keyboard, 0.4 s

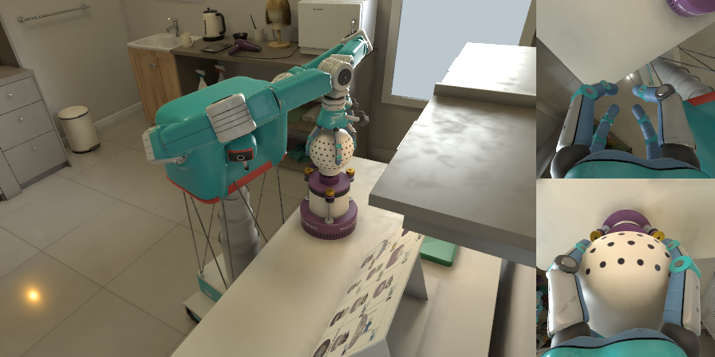R 144 520 929, -1 100 1, -99 -1 -14, 113, tips 0 -63 124, 64 0 124, 0 64 124, -62 0 124. L 206 582 1185, 0 100 -1, -35 -1 -94, 31, tips 0 22 123, 23 0 123, 0 -22 123, -22 0 123. Base. Camera 783, -3 55 84, 100 6 0

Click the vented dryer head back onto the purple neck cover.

R> a1 f6 k1 e1 j1 x15
